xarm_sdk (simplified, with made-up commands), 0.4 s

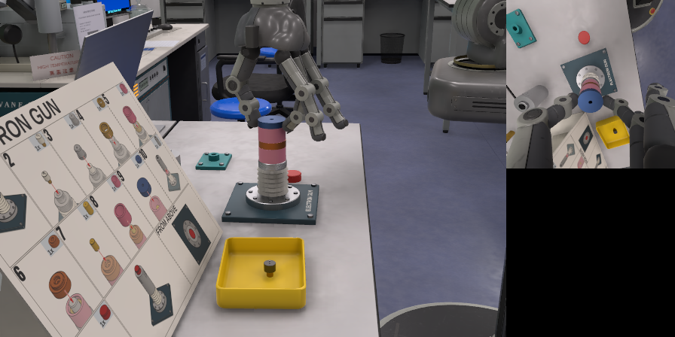R 389 489 155, 0 0 -100, -98 21 0, 40, tips 0 -33 176, 30 105 172, 0 30 178, -30 95 176. Camera 109 1430 427, 30 -89 -34, -95 -31 -2
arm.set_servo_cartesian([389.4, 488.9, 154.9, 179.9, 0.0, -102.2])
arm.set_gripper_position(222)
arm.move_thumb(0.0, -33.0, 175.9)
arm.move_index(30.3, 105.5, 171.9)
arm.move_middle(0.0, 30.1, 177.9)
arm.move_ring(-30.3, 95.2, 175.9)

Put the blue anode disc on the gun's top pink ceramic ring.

arm.set_servo_cartesian([389.1, 489.3, 159.5, 180.0, 0.0, -102.2])
arm.set_gripper_position(266)
arm.move_thumb(0.0, -37.6, 176.2)
arm.move_index(30.3, 105.8, 171.7)
arm.move_middle(0.0, 34.9, 178.3)
arm.move_ring(-30.3, 94.9, 176.0)
